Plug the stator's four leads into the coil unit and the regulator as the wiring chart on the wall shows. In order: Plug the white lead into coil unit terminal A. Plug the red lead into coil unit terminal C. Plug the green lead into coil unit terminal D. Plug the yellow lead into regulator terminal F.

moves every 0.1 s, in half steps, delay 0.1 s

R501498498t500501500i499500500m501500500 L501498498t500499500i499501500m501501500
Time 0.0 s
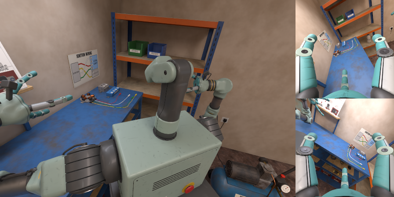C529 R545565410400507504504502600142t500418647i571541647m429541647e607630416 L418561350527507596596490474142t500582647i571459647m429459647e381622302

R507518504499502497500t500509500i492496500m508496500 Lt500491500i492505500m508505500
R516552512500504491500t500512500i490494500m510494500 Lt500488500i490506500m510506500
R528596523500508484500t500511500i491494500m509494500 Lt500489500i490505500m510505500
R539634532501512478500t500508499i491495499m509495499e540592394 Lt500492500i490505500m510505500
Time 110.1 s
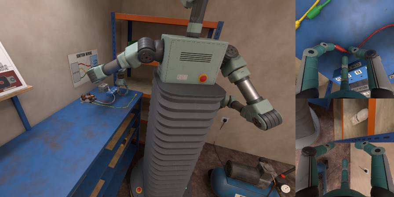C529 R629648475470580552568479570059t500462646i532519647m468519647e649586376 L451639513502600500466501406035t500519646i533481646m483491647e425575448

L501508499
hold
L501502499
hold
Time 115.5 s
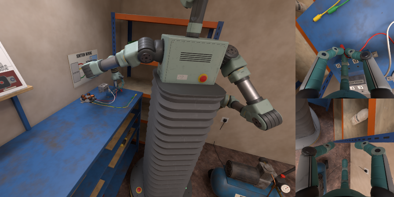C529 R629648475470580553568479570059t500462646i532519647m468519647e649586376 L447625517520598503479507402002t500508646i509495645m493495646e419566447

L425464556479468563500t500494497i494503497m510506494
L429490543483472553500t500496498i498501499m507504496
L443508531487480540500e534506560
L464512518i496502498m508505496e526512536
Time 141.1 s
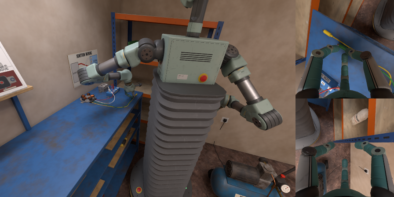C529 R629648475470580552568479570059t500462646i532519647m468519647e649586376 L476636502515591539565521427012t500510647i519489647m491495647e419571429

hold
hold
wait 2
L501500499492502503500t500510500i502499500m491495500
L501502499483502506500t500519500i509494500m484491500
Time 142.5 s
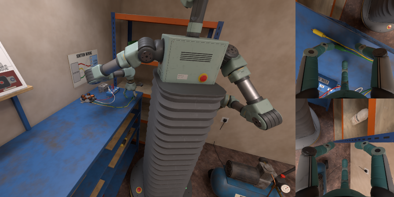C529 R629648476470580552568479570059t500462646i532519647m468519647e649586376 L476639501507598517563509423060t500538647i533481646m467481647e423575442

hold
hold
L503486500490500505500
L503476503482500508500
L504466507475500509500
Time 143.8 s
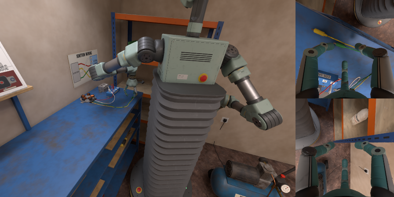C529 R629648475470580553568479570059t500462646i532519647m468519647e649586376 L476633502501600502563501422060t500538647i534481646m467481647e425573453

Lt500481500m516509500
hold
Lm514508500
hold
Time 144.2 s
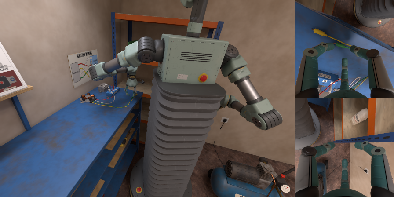C529 R629648475470580552568479570059t500462646i532519647m468519647e649586376 L476633502501600502563501422040t500522647i534481646m479488647e425573453

hold
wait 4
L501506499500492500500
L501514499499484501500
L501522499499476501500
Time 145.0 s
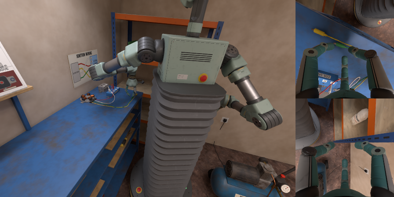C529 R629648475470580552568479570059t500462646i532519647m468519647e649586376 L476633502501600502563501423035t500519647i534481646m483490647e425573453

L501524499499474501500
L501524499500480500500
L501522499
L500518497
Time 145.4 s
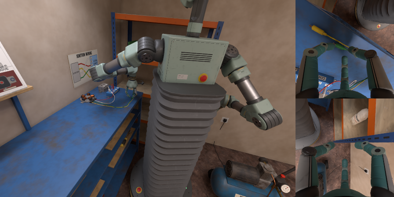C529 R629648475470580552568479570059t500462646i532519647m468519647e649586376 L477637502500600501572501431035t500519647i534481646m483490647e426575453

L500514497
L500510497
L501508499
hold
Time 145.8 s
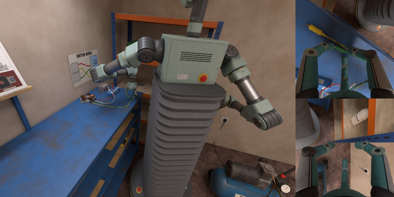C529 R629648475470580552568479570059t500462646i532519647m468519647e649586376 L476640502500600501574500432035t500519647i534481646m483490647e427576452

hold
hold
hold
Lt500491500m508505500
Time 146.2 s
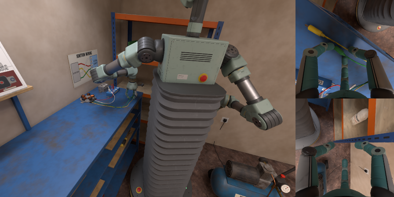C529 R629648475470580552568479570059t500462646i532519647m468519647e649586376 L477641502500600501574501432036t500519647i534481646m483490647e427577452

hold
hold
hold
hold
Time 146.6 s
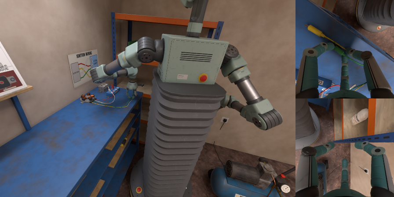C529 R629648475470580552568479570059t500462646i532519647m468519647e649586376 L477641502500600501574501432025t500511647i534481646m490494647e427577452

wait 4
L500494497507498498500
L500490497514498497500
L498484493527498495500
L498480493538500492500
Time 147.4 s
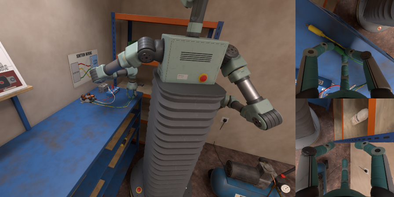C529 R629648476470580552568479570059t500462646i532519647m468519647e649586376 L477640502501600503574502433024t500510647i534481646m491495647e427577450

L498478490545500490500e472492416
L498480490549500489500
L500482492546502492500
L500486492541502492500
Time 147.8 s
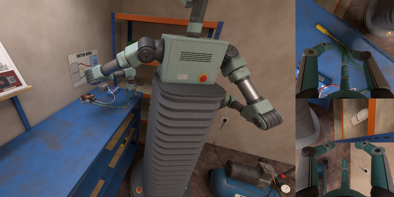C529 R629648475470580552568479570059t500462646i532519647m468519647e649586376 L476638502505597523575512434023t500510647i534481646m491495647e423575440

L501490496530502495500
hold
hold
hold
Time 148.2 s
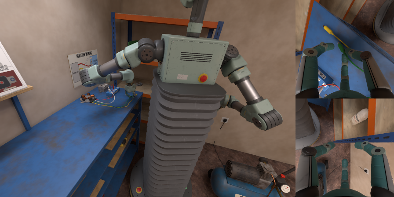C529 R629648475470580553568479570059t500462646i532519647m468519647e649586376 L476636501509591540575521437023t500510647i534481646m491495647e420574431

hold
hold
Li491505500
Li485509501
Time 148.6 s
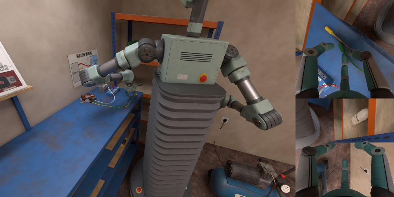C529 R629648475470580552568479570059t500462646i532519647m468519647e649586376 L476636502509591541575521437023t500510647i534481646m491495647e420574430

Li484509501
Li488507500
hold
hold
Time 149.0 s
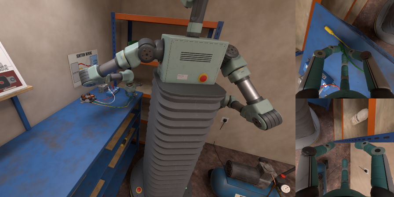C529 R629648475470580552568479570059t500462646i532519647m468519647e649586376 L476636501509591541575521437011t500510647i517490647m491495647e420574430

hold
hold
hold
L493480504493510504500i495503500
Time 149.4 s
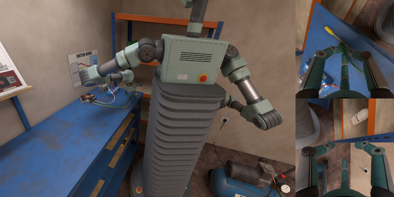C529 R629648475470580552568479570059t500462646i532519647m468519647e649586376 L476636501509591541575521437009t500510647i515491647m491495647e420574430

L485460513485522510500
L471438528474536519500i495503500
L460426542465546525500t500496498i495502497m505503497
L444424562461552527500t500491496i491505494m511506494
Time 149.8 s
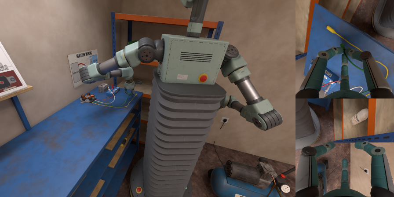C529 R629648475470580553568479570059t500462646i532519647m468519647e649586376 L474631503508594533566520428006t500510647i511494647m491495647e419571434

L427428580460554528500t500490495i491505493m512507493
L415434593460556528500t500493497i494503497m509505495
L407442599460554528500t500495498i497502499m507504497
L399456598461552527500
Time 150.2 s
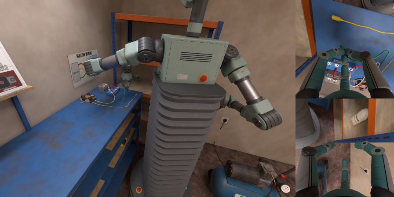C529 R629648476470580552568479570059t500462646i532519647m468519647e649586376 L463622515499599512541511410001t500508646i508495644m492495646e420565450

L389472594462550525500i498501499
L384486588467546524500t500496498i499501499m505503497
L383498580471544522500m504503498
L401510566476534519500t500497499i500500501e549510568
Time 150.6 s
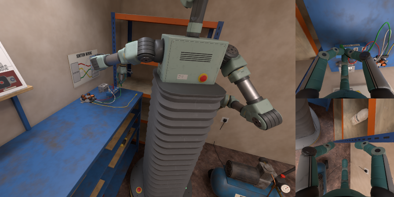C529 R629648476470580552568479570059t500462646i532519647m468519647e649586376 L446618529488599495517497401002t500508647i508495645m492495647e425561465

L422516550482526513500t500498499i501500501m503502499
L453516530489516509500
L475510515
hold
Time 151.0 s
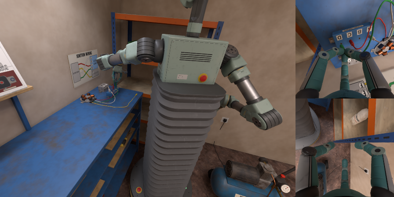C529 R629648476470580552568479570059t500462646i532519647m468519647e649586376 L434620536480597487503488401003t500509647i509495646m492495647e431562474

hold
Li500499500
hold
Lt500498499
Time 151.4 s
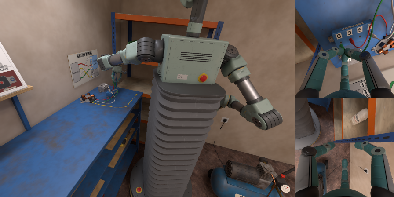C529 R629648475470580553568479570059t500462646i532519647m468519647e649586376 L433621537479597487502488401003t500509647i509495646m492495647e432563475

Lm502501499
L501498499499500501500
L501504499492500503500
L503510500486500506500
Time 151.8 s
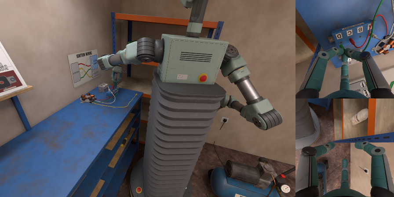C529 R629648475470580552568479570059t500462646i532519647m468519647e649586376 L433621537479597487502487401003t500509647i509494646m492495647e432563475

L503510500485500505500
L503506500
Li501500500
L501496499499500501500
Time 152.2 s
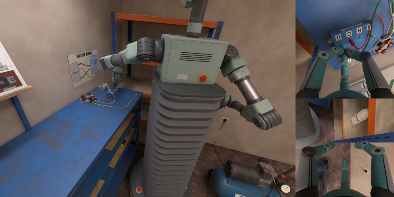C529 R629648476470580552568479570059t500462646i532519647m468519647e649586376 L434622537477595480503480402003t500509647i509494646m492495647e435563479

L500496497
hold
hold
L500498497
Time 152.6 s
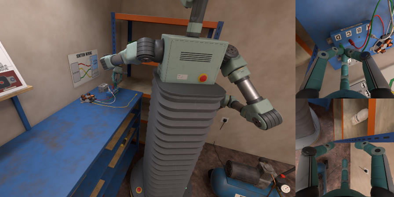C529 R629648475470580553568479570059t500462646i532519647m468519647e649586376 L434622537477595480503480402004t500509647i510494646m492495647e436563479

L498500496
hold
L498502496
L498502496
L500504497
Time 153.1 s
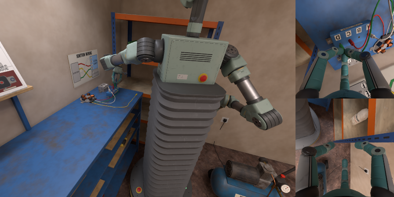C529 R629648475470580552568479570059t500462646i532519647m468519647e649586376 L433623537477595480503480402004t500509647i510494646m492495647e436563479

L501504499
L501504499
L503504497
L503506497
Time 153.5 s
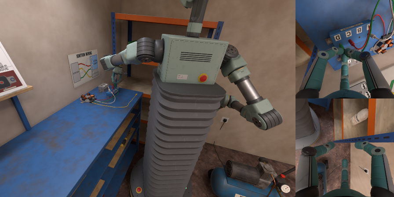C529 R629648475470580552568479570059t500462646i532519647m468519647e649586376 L433624537477595480503480402004t500509647i510494646m492495647e436563479

L503506497
L501506499
L501508499
L500508497
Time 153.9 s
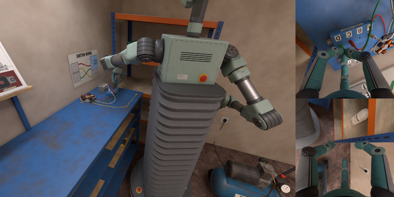C529 R629648475470580553568479570059t500462646i532519647m468519647e649586376 L433624537477595480503480402004t500509647i510494646m492495647e436564479

hold
hold
hold
L497506494507500493500
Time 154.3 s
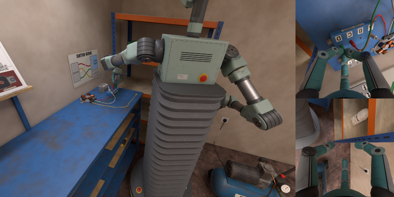C529 R629648475470580552568479570059t500462646i532519647m468519647e649586376 L433625537477595480503480402003t500509647i510494646m492495647e436564479

L497506494514498483500
L496506493521498475500
L496506493525498471500
L496506493526500470500
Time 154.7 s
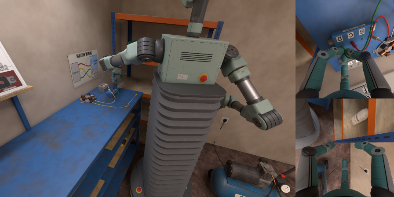C529 R629648475470580552568479570059t500462646i532519647m468519647e649586376 L434625537483597485502485401003t500509647i510494645m492495647e434565476

L497504494525500471500
L498504496519500477500
hold
hold
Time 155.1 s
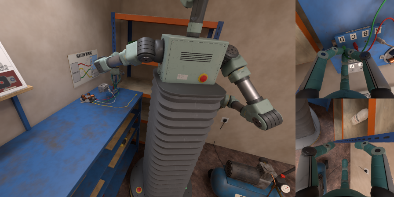C529 R629648475470580553568479570059t500462646i532519647m468519647e649586376 L433625537497600497501497400003t500508647i511494646m493496647e429566468

hold
hold
hold
L500504494
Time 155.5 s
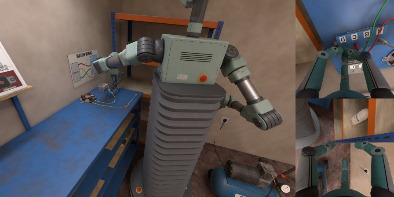C529 R629648475470580552568479570059t500462646i532519647m468519647e649586376 L433626537500600500501500400004t500508646i511494646m493496647e428566467

L498508493
L498512493
L500516494
L500518494
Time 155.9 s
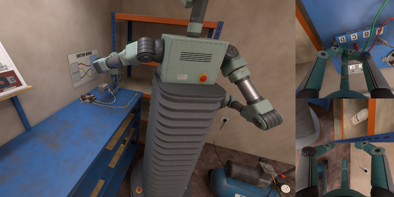C529 R629648475470580553568479570059t500462646i532519647m468519647e649586376 L433626537500600500501500400003t500508646i511494646m493496646e428566466

L501520496
L503522494
L503524494
L501524493
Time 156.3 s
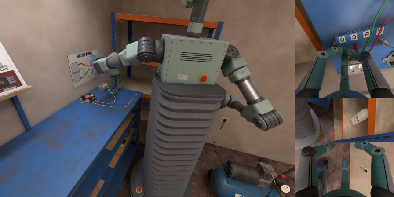C529 R629648475470580553568479570059t500462646i532519647m468519647e649586376 L433626536500600501501501400003t500508646i512494646m493495646e428566466

Li498501500m502502500
Lt500498499i496502499m503503499
L501520496t500497499m504503498
hold
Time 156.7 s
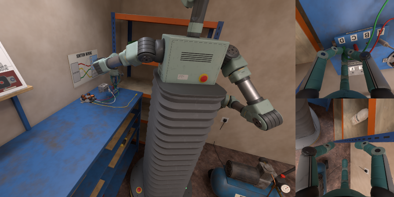C529 R629648475470580553568479570059t500462646i532519647m468519647e649586376 L433628536500600501502501400003t500508646i511494646m493496646e428567466

Lt500498499i497501499m503502499
L503514494t500498500i498501500
L503510497m502501500
L504506498t500499500
L503500500
L504494501
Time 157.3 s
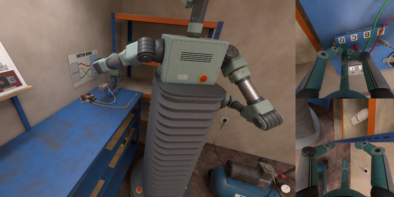C529 R629648475470580553568479570059t500462646i532519647m468519647e649586376 L433627536500600500501500400003t500508647i511494646m493495647e428567466

L504492501
hold
hold
hold
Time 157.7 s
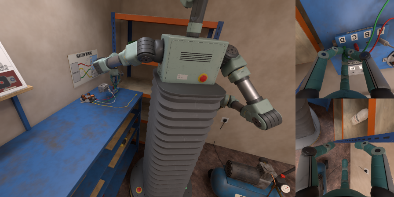C529 R628648476470580552568479570059t500462646i532519647m468519647e649586376 L433627537500600500501500400004t500509647i511494647m492496647e428566467

L501496499i499500499m502501499
L500498497t500506500i505497500m496497500
L500496497t500520501i515491501m484490501
L501492499t500528500i521488501m476486500
L510470504t500523499i518489500m479488499
